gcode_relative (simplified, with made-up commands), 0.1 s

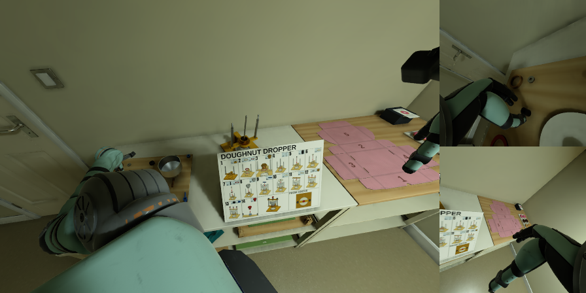R 405 11 482, 0 0 -100, 100 0 0, 81, tips 13 -10 103, 18 89 104, 3 90 105. L -67 760 62, 0 0 -100, 31 -95 0, 28, tips 13 -19 104, 17 -60 105, 4 -60 105. Base. Head 52 41. Camera 70 69 654, 42 59 -69, 79 -61 -4

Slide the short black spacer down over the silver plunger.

T2 G91 G1 X-1.3 Y0.4 Z-2.5 A0.0 B0.0 C0.0 S27.8
